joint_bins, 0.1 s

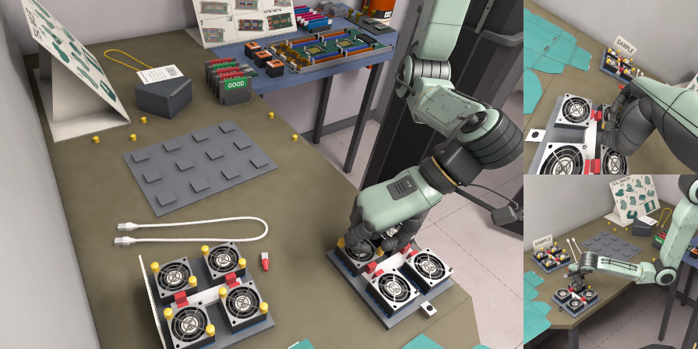R joints -46 3 107 -36 -98 66, 472 239 58, 0 0 -100, 87 -50 0, 8, tips 22 37 128, 24 75 130, 8 52 89, -14 48 80. Torso joints 745. Base. Camera 889 398 594, -48 -55 -69, -79 61 5

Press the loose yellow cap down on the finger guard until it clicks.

128 128 125 128 131 129 18 128 128 128 128 128 128 128 128 128 128 128 128 128 128 128 128
